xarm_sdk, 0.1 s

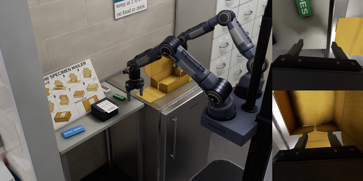R 560 -114 80, 2 0 -100, 100 -1 2, 59. L 559 326 47, 0 0 -100, -11 -99 0, 84. Base. Camera -647 1437 1122, 62 -58 -53, -69 -72 -2
right.set_servo_cartesian([560.3, -114.3, 80.1, 178.7, -0.2, 89.4])
right.set_gripper_position(457)
left.set_servo_cartesian([558.9, 326.4, 47.4, -179.9, 0.2, -6.1])
left.set_gripper_position(653)
base.move(0.0, 0.0, 0.0)

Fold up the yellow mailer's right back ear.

right.set_servo_cartesian([560.1, -115.5, 67.5, 180.1, 0.1, 89.5])
right.set_gripper_position(466)
left.set_servo_cartesian([560.3, 326.3, 46.4, -179.9, 0.3, -6.1])
base.move(0.0, 0.1, 0.0)
